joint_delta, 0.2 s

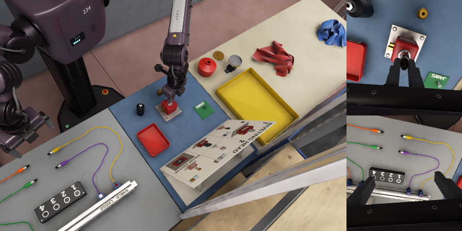R joints 17 138 -5 124 -73 46 122, 328 -394 300, 0 0 -100, 0 100 0, 110. L joints 112 23 -117 92 -71 19 155, 513 101 124, 0 0 -100, 5 100 0, 14. Torso joints 748. Base. Camera 745 -398 1061, -16 41 -90, 79 60 13

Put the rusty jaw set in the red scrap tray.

R500500499500500500499500 L515490515492480518501486 B500500500
